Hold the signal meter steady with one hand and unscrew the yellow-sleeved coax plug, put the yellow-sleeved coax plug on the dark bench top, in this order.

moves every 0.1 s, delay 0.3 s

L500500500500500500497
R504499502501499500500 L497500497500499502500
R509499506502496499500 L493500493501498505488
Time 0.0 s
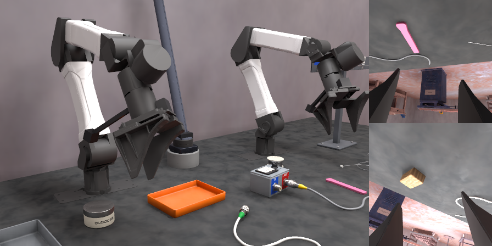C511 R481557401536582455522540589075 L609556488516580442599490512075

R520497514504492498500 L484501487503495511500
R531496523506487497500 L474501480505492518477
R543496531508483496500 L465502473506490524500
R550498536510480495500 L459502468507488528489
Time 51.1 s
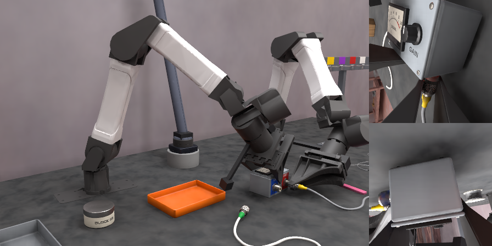C511 R554577459555565553428505569060 L563582450444565449550576542017

L494499499480500525513
L494497498466500540500
L497493497462500542500
L499492500465500537500
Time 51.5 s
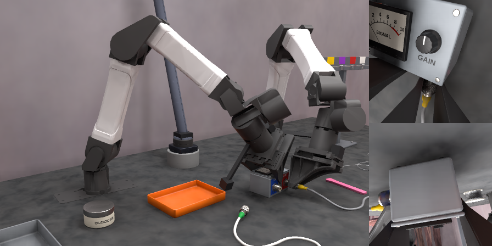C511 R554577459555565553428505569060 L564583451468590470569544558017

L500495503481501521479
L499499504502501499500
L499503502521500478500
L499504502535501464500
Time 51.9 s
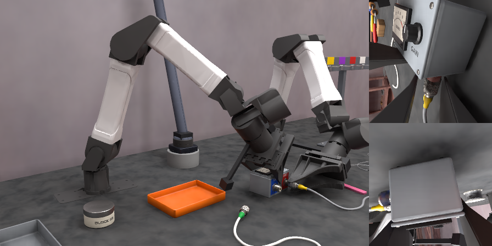C511 R554577459555565553428505569060 L562581449435543438534590527030

L500503504539501459500
L500502504535501462500
L500501502519500478509
L498500500499500502500
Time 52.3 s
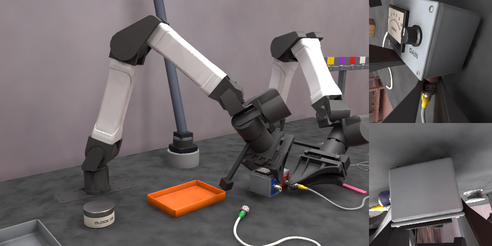C511 R554577459555565552428505569060 L563582450444565449550576542017

L496499498480500524513
L495497496466499540500
L497494496461499543500
L499493498464500537500
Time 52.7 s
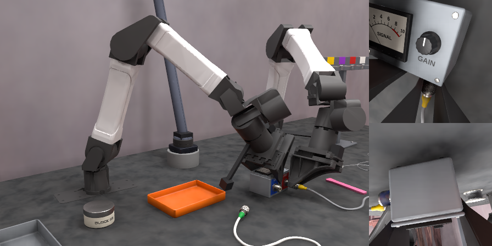C511 R554577459555565552428505569060 L564582451468590470568544558017

L500495502480501520479
L499500504502501499500
L499504503522500479500
L499504503535501464500
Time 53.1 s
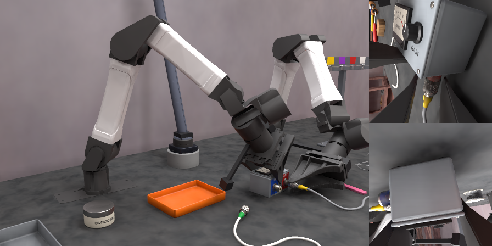C511 R554577459555565552428505569060 L563581449435544438534590527030

L500504504539501459500
L500503504535501462500
L499502503519500479508
L498501501499500501500
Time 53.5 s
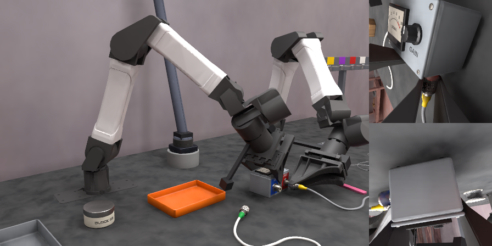C511 R554577459555565552428505569060 L563582450440557444544582536017

L496500499480500524513
L495498497466500539500
L497493497461500542500
L500492499464500538500
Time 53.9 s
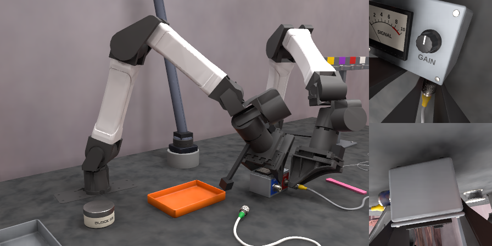C511 R554577459555565552428505569060 L564582451467590470568544558018

L500495502480501521479
L499500504502501499500
L499503502522500478500
L499504503536501464500
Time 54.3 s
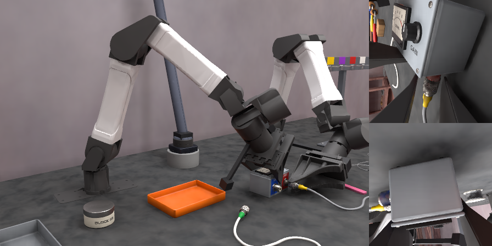C511 R554577459555565552428505569060 L563581449435544438534590527030

L499504504540501458500
L500504504535500461500
L499503503524500473500
L498502502513500487500
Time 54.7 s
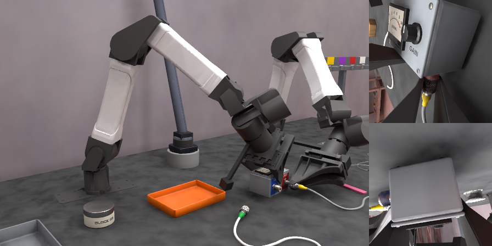C511 R554577459555565552428505569060 L563582450443564449550577541017

hold
hold
hold
L496502500492500511508
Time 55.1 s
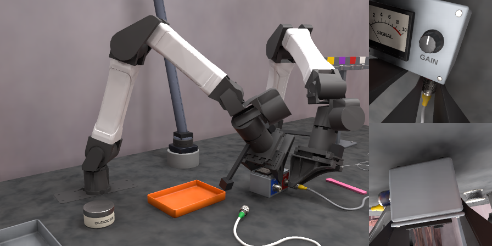C511 R554577459555565552428505569060 L564582451474594477571535561017

L495501498481500523513
L494500497469500536500
L497495495461499543500
L498493498462499541500
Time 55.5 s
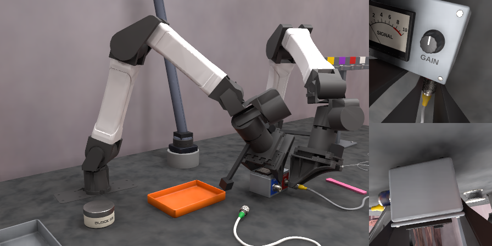C511 R554577459555565552428505569060 L564582451472593475571538560017

L499493501470500531479
L499497503491501510500
L499500502512501489500
L499502503529502471500
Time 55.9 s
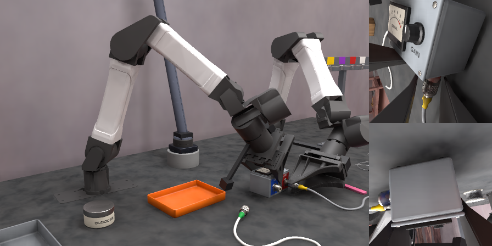C511 R554577459555565552428505569060 L563582449437550441539586532030

L500503504538501460500
L500502504537501460500
L500501504529501468508
L498500501509501491500
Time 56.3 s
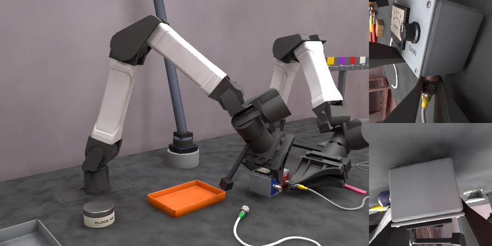C511 R554577459555565552428505569060 L563582450440557445544582537017

L496499499489500513513
L493498497472500533500
L496494496462499543500
L498492498462499541500
